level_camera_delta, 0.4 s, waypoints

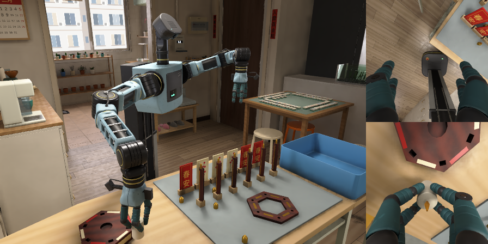R -142 529 656, 0 100 0, 29 0 96, 9, tips 19 -12 130, 19 13 130, -19 15 131, -19 -15 131. L 293 329 1382, 0 100 0, -37 0 -93, 112, tips 19 66 131, 19 -66 131, -19 -66 131, -19 66 131. Base. Camera 620, 0 32 95, 100 1 0

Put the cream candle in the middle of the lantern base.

R403486546500446500491t499507497i500486494m500484494r500515494 L499499500500500500500 B500500500
